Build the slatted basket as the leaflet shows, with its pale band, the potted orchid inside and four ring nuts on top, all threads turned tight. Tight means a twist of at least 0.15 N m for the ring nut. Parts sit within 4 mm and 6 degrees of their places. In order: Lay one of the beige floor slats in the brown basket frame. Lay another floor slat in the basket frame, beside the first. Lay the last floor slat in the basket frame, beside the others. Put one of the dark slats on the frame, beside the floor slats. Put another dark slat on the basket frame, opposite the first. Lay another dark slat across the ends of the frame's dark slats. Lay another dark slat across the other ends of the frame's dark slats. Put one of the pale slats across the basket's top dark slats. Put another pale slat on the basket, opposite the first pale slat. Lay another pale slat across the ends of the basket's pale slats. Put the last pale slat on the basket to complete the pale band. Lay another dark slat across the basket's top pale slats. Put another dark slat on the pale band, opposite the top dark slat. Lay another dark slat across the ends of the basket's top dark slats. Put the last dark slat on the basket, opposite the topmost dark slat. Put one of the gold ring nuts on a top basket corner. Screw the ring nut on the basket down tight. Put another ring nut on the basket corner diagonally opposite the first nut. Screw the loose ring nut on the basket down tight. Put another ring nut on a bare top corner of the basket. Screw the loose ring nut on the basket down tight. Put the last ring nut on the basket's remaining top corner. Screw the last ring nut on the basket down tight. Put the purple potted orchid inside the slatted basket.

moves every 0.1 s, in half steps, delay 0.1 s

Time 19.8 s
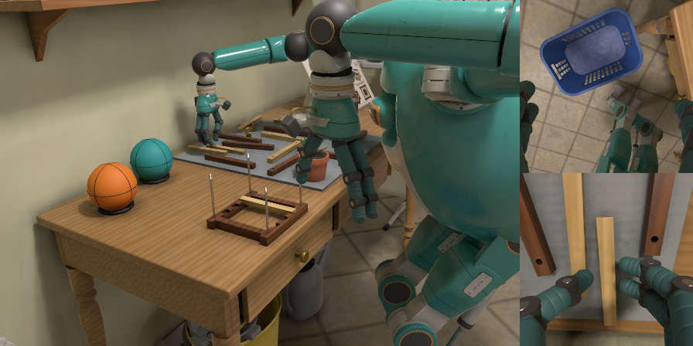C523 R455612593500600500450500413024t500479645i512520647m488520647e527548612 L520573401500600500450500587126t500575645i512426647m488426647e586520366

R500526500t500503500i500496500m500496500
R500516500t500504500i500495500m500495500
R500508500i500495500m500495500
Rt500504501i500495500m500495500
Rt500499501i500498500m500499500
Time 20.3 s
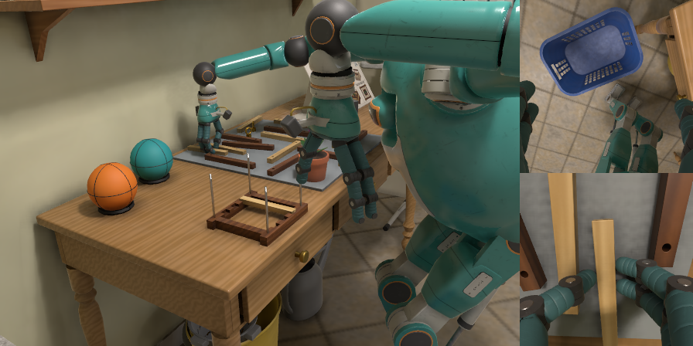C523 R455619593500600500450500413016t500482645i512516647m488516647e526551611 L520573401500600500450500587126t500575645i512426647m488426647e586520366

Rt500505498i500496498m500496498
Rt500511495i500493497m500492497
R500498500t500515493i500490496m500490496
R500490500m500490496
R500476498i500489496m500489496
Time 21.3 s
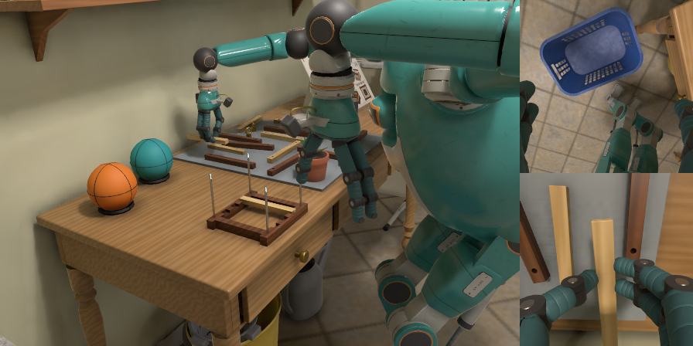C523 R456607587499600500449500414013t500484644i512514646m488514646e527545612 L520573401500600500450500587126t500575645i512426647m488426647e586520366

R532448379500504498500
R532452377
R532452377498504500500e469478454
R532454377e468476448
R533454375500502500500e467480438
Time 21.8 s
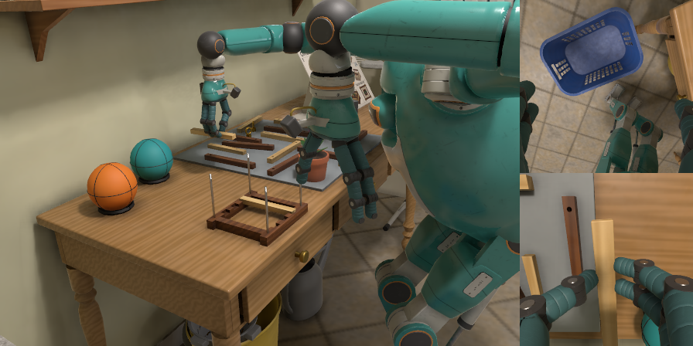C523 R466592552500600500447500415013t500484644i512514646m488514646e521540604 L520573401500600500450500587126t500575645i512426647m488426647e586520366

R533458373500504500500e466482428
R535460375e469482422
R539474374498502500500e470488414
R541486372498502500500e476492413
R545508374e480502411
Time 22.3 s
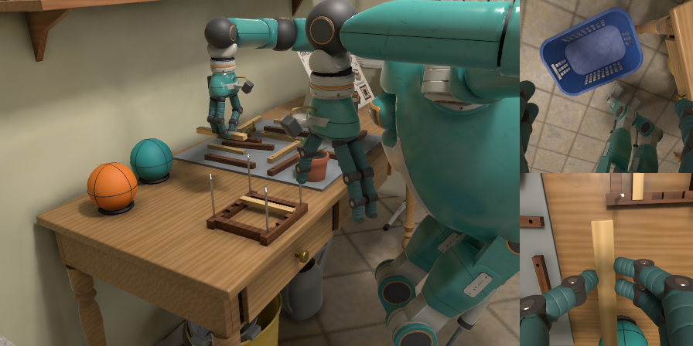C523 R475582518500600500445500417013t500484644i512514646m488514646e512535584 L520573401500600500450500587126t500575645i512426647m488426647e586520366

R548528381500502500500e486512412
R551556393e491528420
R553574403
R554588420498500500500
R548584433
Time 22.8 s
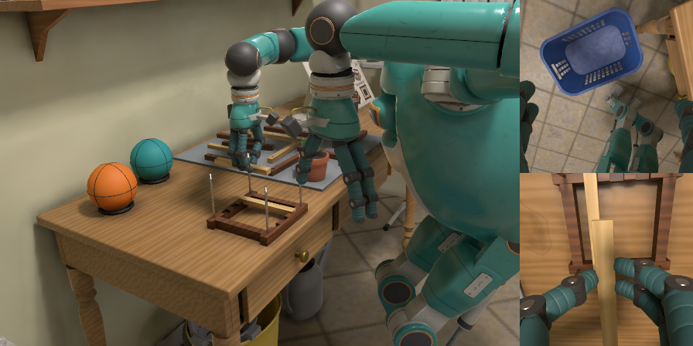C523 R489595488500600501444501417013t500484644i512514646m488514646e508540561 L520573401500600500450500587126t500575645i512426647m488426647e586520366

R536578454
R523566472
R511548489
R504530496
R500514500
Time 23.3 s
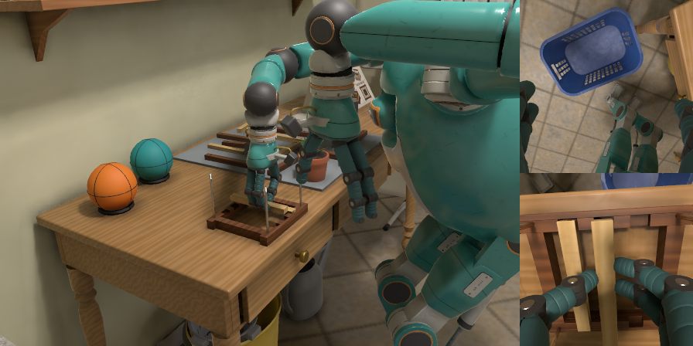C523 R495613479500600501443501418013t500484644i512514646m488514646e510551552 L520573401500600500450500587126t500575645i512426647m488426647e586520366

hold
hold
hold
R500502500498500502500
R500506502493500505500
R500508502493500505500
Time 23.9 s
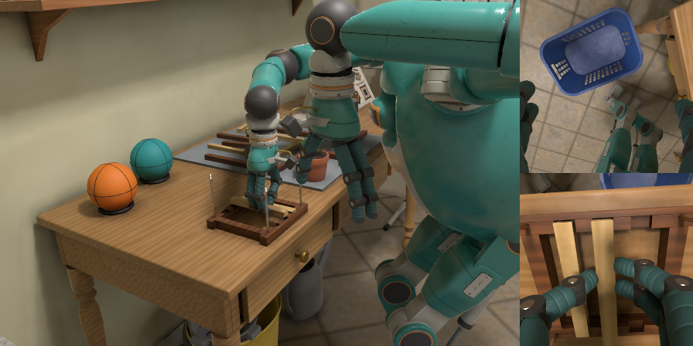C523 R496614479499600499444499417013t500484644i512514646m488514646e510552552 L520573401500600500450500587126t500575645i512426647m488426647e586520366

R500510500e501500510
R500512500e502500504
R500510500e500502500
R502512500
hold
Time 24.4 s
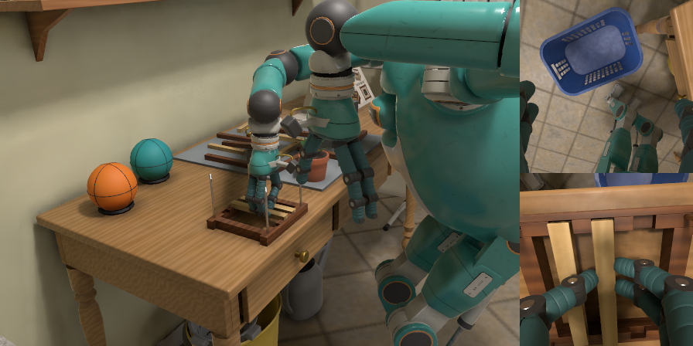C523 R495617479497600497444496418013t500484644i512514646m488514646e510553554 L520573401500600500450500587126t500575645i512426647m488426647e586520366

R500502500
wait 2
Rt500511496i500491497m500491497
Rt500504499i500496499m500496499
Rt500499500i500501500m500501500
Rt500498500i500502500m500502500
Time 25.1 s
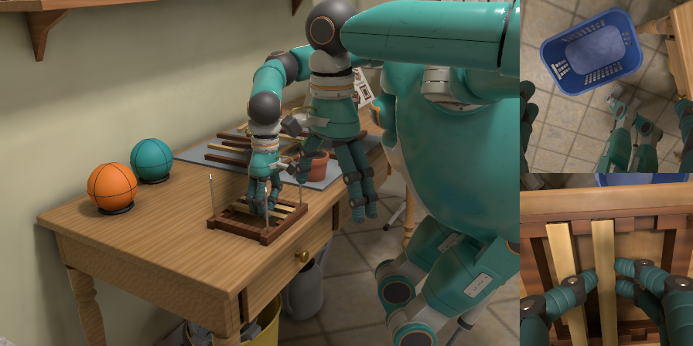C523 R495618479497600497443496418013t500484645i512514646m488515646e510554554 L520573401500600500450500587126t500575645i512426647m488426647e586520366

Ri500502500
hold
Rt500497500i500502500m500502500
R500492500t500493501i500505500m500505500
R500482500t500491501i500505500m500505500
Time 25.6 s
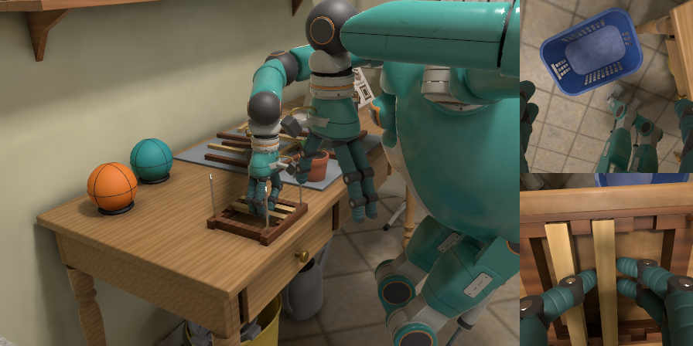C523 R495618479497600497444496418018t500482644i512518647m488518647e510554554 L520573401500600500450500587126t500575645i512426647m488426647e586520366

R499462506t500491501
R496446514500502500500t500493501
R490430533t500501500m500501500
R486420553500502498500
R482412572500502498500
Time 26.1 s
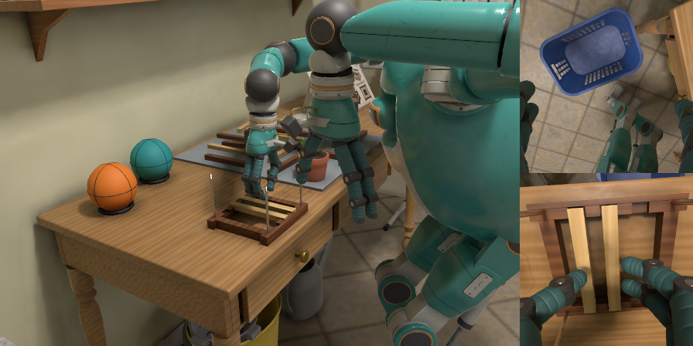C523 R494604484497600497443496418031t500474646i512522647m488522647e509548558 L520573401500600500450500587126t500575645i512426647m488426647e586520366

R480414586502502498500t500502500e503448575
R475426598502502498500e510454584
R472442605502502498500e516466588
R471468615
R470488621
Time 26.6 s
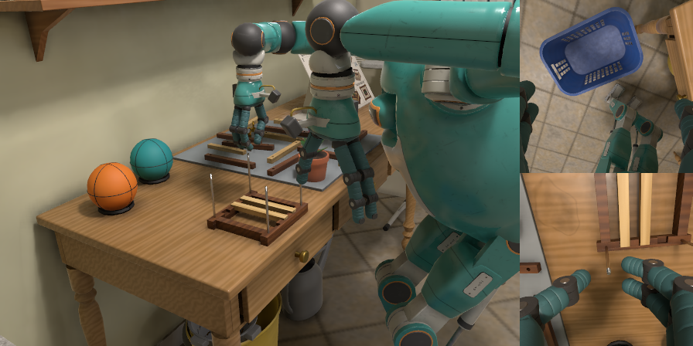C523 R488585510498600497442497419029t500476645i512522647m488522647e511536580 L520573401500600500450500587126t500575645i512426647m488426647e586520366

R470506623502500498500
R472520624
R472530622502500498500
R474534622e546506574
R474536622e547504566
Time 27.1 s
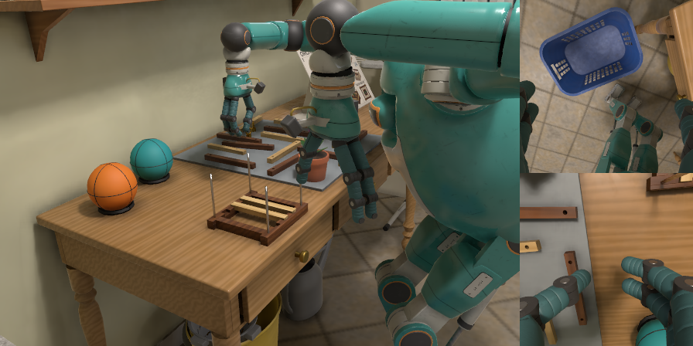C523 R480588543499600498441498419029t500476645i512522647m488522647e521538604 L520573401500600500450500587126t500575645i512426647m488426647e586520366

R474536620502498498500e546506558
R474536620
R476538620
R477536612502500500500
R478536602
